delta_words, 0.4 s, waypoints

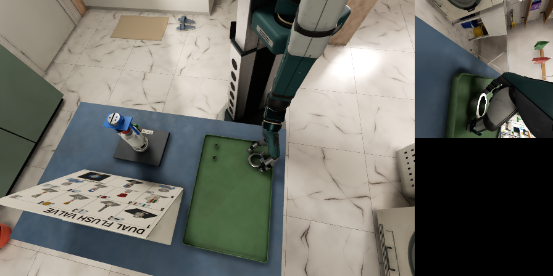R 136 714 215, -56 78 -26, 42 0 -91, 46, tips 15 5 125, 15 88 125, 6 43 74. Base. Camera 1582, -7 91 40, 100 7 0

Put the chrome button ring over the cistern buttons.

R near 1 tipaway 0 close 8t500505500i500492500m500500500 B500500500
